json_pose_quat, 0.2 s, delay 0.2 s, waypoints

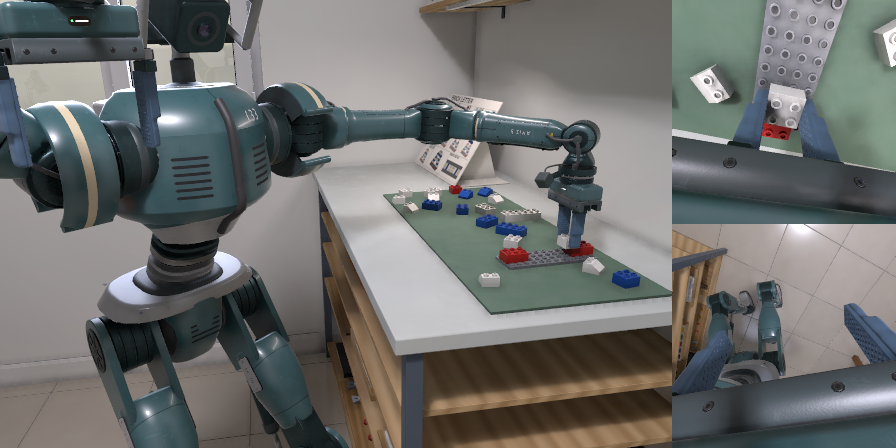R 314 -273 1194, 0 0 -100, 0 -100 0, 110. L 459 588 888, -1 -2 -100, -81 59 0, 31. Base. Camera 827 -465 1266, -67 68 -31, 72 69 -4
{"right": {"position": [0.314, -0.273, 1.194], "rotation": [0.001, -1.000, 0.000, 0.000], "gripper": 0.110}, "left": {"position": [0.459, 0.588, 0.888], "rotation": [0.007, 0.453, -0.892, 0.006], "gripper": 0.031}, "base": [0.000, 0.000, 0.000]}

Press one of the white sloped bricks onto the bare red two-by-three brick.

{"right": {"position": [0.315, -0.273, 1.194]}, "left": {"position": [0.459, 0.588, 0.890], "rotation": [0.011, 0.451, -0.892, 0.009], "gripper": 0.047}}
